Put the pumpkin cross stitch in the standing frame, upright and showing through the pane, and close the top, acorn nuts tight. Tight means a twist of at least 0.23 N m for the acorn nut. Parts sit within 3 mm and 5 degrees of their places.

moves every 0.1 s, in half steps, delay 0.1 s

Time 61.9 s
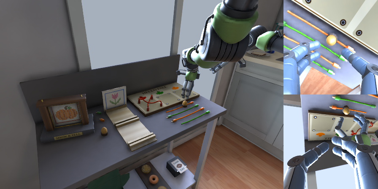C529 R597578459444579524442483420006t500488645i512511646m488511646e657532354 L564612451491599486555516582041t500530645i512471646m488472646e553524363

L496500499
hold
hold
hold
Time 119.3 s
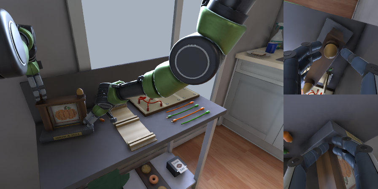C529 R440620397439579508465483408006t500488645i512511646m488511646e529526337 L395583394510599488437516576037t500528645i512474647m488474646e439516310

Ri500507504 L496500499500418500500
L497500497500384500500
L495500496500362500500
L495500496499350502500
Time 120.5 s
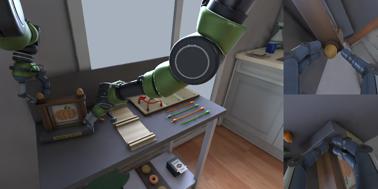C529 R440620397439579509465483408006t500488645i512511647m488511646e529526337 L396583393503599516481517403039t500529645i512473647m488473646e433503325

L503500499498344499500
L504500500498346499500
L504500501499346497500
L504500501501346498500
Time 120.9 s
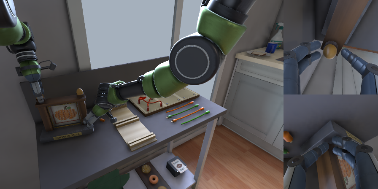C529 R440620397439579508465483408006t500488645i512511647m488511646e529526337 L396583393489599512564517425039t500529645i512473647m488473646e429499326

L503500503501344498500
L503500503501344498500
L500500504501344498500
L499500504501344498500
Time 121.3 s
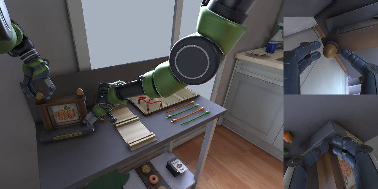C529 R440620397439579509465483408006t500488645i512511647m488511646e529526337 L396583393483599499599517503039t500529645i512473647m488473646e429504321

L499500504501346498500
L499500504501346498500
L497500503503346499500t500499500i500502500m500501500
L497500503502346501500t500495499i500504499m500504499
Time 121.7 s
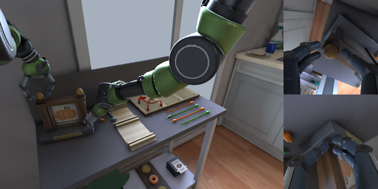C529 R440620397439579509465483408006t500488645i512511647m488511646e529526337 L396583394490599486560517578039t500529645i512473647m488473646e432511314

L497500503502356501500t500500501i500501500m500500501
L497500503502374501500t500497500i500503500m500503500
L497500503502408501500t500498501
L499500502502448501500t500490500i500504500m500505500
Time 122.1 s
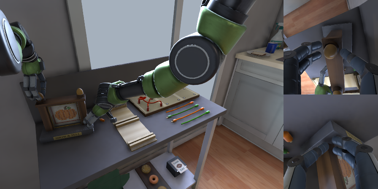C529 R440620397439579509465483408006t500488645i512511647m488511646e529526337 L395582394503599484485516598034t500526645i512476646m488475647e436515310

L499500502502478501500t500495500i500505500m500505500
Lt500495500m500504500
Lt500497500i500504500m500505500
Lt500499500i500501500m500501500
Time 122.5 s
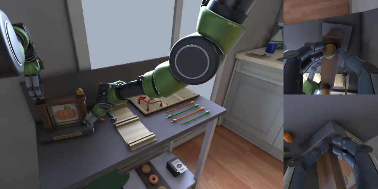C529 R440620397439579509465483408006t500488645i512511647m488511646e529526337 L395582394505599485470515594021t500519646i512481646m488481647e437516310

Lt500495498i500503499m500503499
Lt500492497i500506498m500506498
Lt500490496i500507497m500508497
Li500507498
L500500500500516500500t500491497
L502500501500544500500
L503500499498580499500
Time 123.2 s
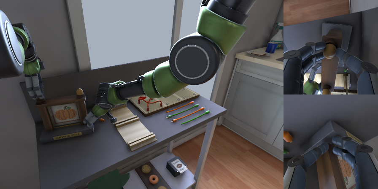C529 R440620397439579509465483408006t500488645i512511647m488511646e529526337 L395583394504599485474515595018t500517645i512482646m488482646e437516310

L505502498498616499500i500507498
L505502498500638500500
L506502496501652498500
L506502496501654498500
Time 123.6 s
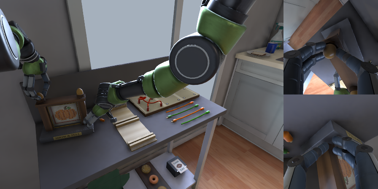C529 R440620397439579508465483408006t500488645i512511647m488511646e529526337 L396583394493599485537517592017t500517645i512483646m488483646e435514311

L504502495501656498500
L503502493499656497500
L503502493499656497500
L500500494498656499500
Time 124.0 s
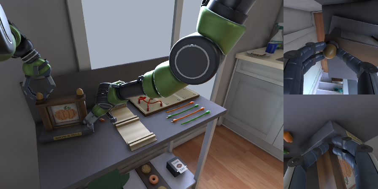C529 R440620397439579509465483408006t500488645i512511647m488511646e529526337 L396583393484599496594517529017t500517645i512483646m488483646e431509317

L498500493498656499500
L498500493498656499500
L497500492496656499500
L496500494498656499500
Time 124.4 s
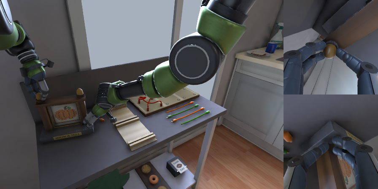C529 R440620397439579509465483408006t500488645i512511647m488511646e529526337 L396583393486599510581517444017t500517645i512483646m488483646e429502323

L495500496497656501500
L494500498497654501500
L494500498497654501500
L494500500499656502500
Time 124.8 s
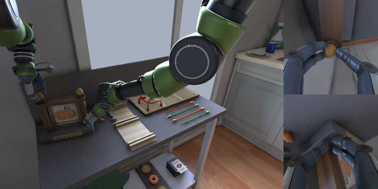C529 R440620397439579509465483408006t500488645i512511647m488511646e529526337 L395583392499599517508517402017t500517645i512483646m488483646e430500326

L496500500499656502500
L495500502499656502500
L497500503499656502500
L498500506501656503500
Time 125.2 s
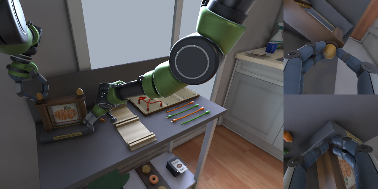C529 R440620397439579509465483408006t500488645i512511647m488511646e529527337 L395583393513599511429517432017t500517645i512483646m488483646e435505322

L498500506501658503500
L500500504503658503500
L502500505504656501500
L502500505504644501500
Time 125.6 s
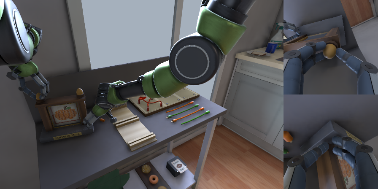C529 R440620397439579508465483408006t500488645i512511647m488511646e529527337 L395583393516599495405517525017t500518645i512483646m488483646e438513314

L502500505504626501500
L502500505504592501500t500495498i500503499m500503499
L501500503502554501500t500499500i500499500m500499500
Lt500502500i500499500m500498500
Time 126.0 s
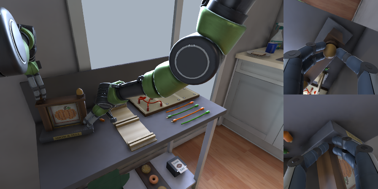C529 R440620397439579509465483408006t500488645i512511647m488511646e529527337 L395583394511599488433516572018t500518645i512483646m488483646e438515311

Lt500503500i500498500m500497500
Lt500504500i500497500m500496500
Lt500507500i500494500m500494500
Li500494500
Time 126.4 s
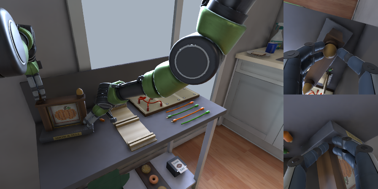C529 R440620397439579509465483408006t500488645i512511647m488511646e529526337 L395583394510599488437516576025t500522645i512480646m488479646e438516310

Lm500496500
Lt500502500
hold
L499502502i500499500
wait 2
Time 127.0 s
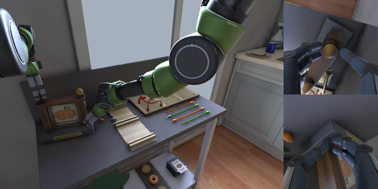C529 R440620397439579509465483408006t500488645i512511647m488511646e529526337 L395583394510599488437516576036t500527645i512474646m488474646e438516310

hold
hold
L498500499500470500500t500502500i500499500m500498500
Ri500507503 L497500497500438500500
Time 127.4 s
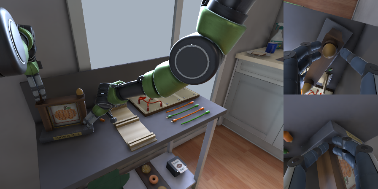C529 R440620397439579509465483408006t500488645i512511647m488511646e529526337 L395583394510599488437516576036t500527645i512474646m488474646e438515311

L498500495500400500500
L496502494500374500500
L498500495500358500500
L498500495501350503500i500499500
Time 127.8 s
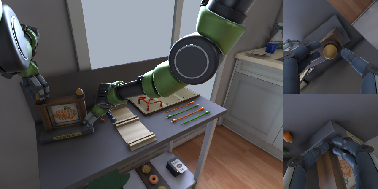C529 R440620397439579509465483408006t500488645i512512646m488511646e529526337 L395583393517599497403517519039t500529645i512473646m488472646e438513314

Ri500506504 L500500496499348502500
L500500496499348502500
L500498496499348502500
L502500494499348502500
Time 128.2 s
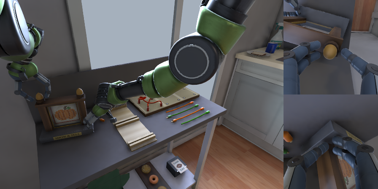C529 R440620397439579509465483408006t500488645i512512646m488511646e529526337 L395583393514599509417517447039t500529645i512472646m488472646e437509319

L504498495497348501500
L504498495498350499500
L505498498498350499500
Ri500506504 L505500498498350499500
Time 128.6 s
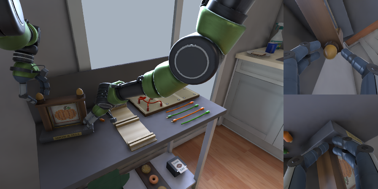C529 R440620397439579509465483408006t500488645i512511646m488511646e529526337 L396583393500599516498516401039t500529645i512472646m488472646e432501326

Ri500506505 L504500500498348499500
L504500500500348500500
L504498501501348498500
L503500503501348498500
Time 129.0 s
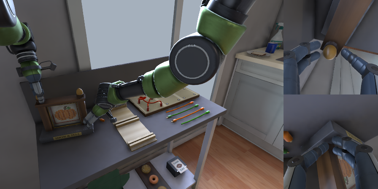C529 R440620397439579509465483408006t500488645i512511647m488511646e529526337 L396583393487599511574517435039t500529645i512472646m488472646e429500325

L501500503501348498500
L500500504501348498500
L501500503501348498500
L499500504501350498500
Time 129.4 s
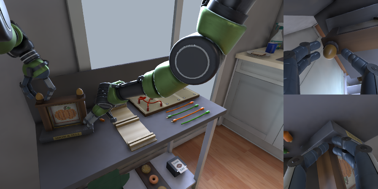C529 R440620397439579509465483408006t500488645i512511647m488511646e529526337 L396583393483599497597517515039t500529645i512472646m488472646e430506319

L499500504501350498500
L498500506501350498500t500498500i500502500m500502500
Ri500507503 L497500503503348499500t500497500
L497500503502352501500i500503500
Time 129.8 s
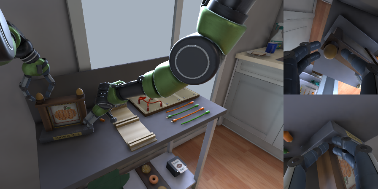C529 R440620397439579509465483408006t500488645i512511647m488511646e529526337 L396583394490599486560517578038t500528645i512473646m488473646e432511314

L497500503502368501500i500501500
L497500503502392501500t500495499i500504500m500504500
L499500504502430501500t500494500i500506500m500506500
Lt500500501i500501500m500500501
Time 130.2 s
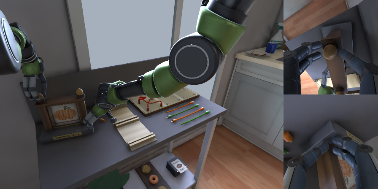C529 R440620397439579509465483408006t500488645i512511646m488511646e529526337 L395583394501599484492516598031t500524645i512476646m488476646e436515310

Lt500496499i500503499m500503499
Lt500496500i500504500m500504500
L501500498500500500500
Lt500497501m500503501
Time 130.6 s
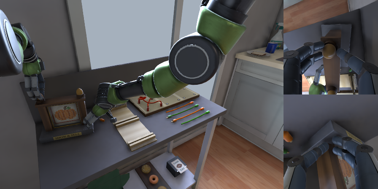C529 R440620397439579509465483408006t500488645i512511646m488511646e529526337 L395583394503599485483516597023t500519645i512480646m488480646e437515310

Li500498500m500504500
Lt500498499i500502499m500501499
L500502500t500495498i500505499m500503499
Ri500506504 L500502500500504500500i500505499
L500502500500530500500t500495498m500504499
L503502499500560500500t500495498
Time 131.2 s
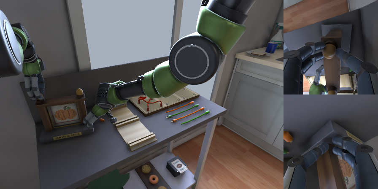C529 R440620397439579509465483408006t500488645i512511646m488511646e529526337 L395583394503599485484516597019t500518645i512481646m488481646e437515310

L503502497500598500500t500494498i500506499m500505499
L505502498498626499500
L505502498498644499500t500493498
L506502496501652498500t500492497i500506498m500505498
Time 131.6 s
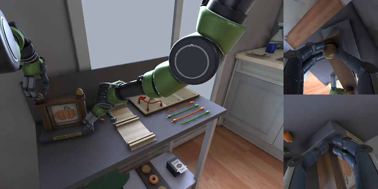C529 R440620397439579509465483408006t500488645i512511647m488511646e529526337 L396583394495599484529516594018t500518645i512482646m488482646e435514311

L504502495501654498500t500491497i500507498m500506498
L502502494501654498500
L502502494499654497500t500491497m500506498
L500502494499654497500i500508498
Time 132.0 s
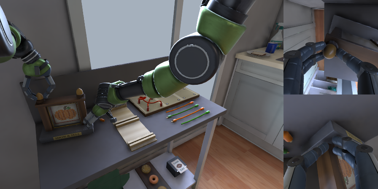C529 R440620397439579509465483408006t500488645i512511647m488511646e529526337 L396583393484599494591517538018t500517644i512482646m488483646e431509317

L498502493498654499500
L498502495498654499500
L496502494498654499500
L495502496498654499500
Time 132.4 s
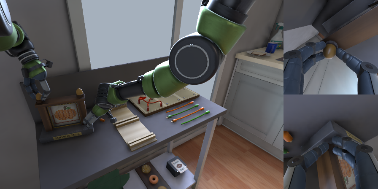C529 R440620397439579509465483408006t500488645i512511647m488511646e529526337 L396583393485599508587517454017t500517644i512482646m488483646e428501324

L495500496497654501500
L494500498499654502500
L494502500499654502500
L494502500499654502500
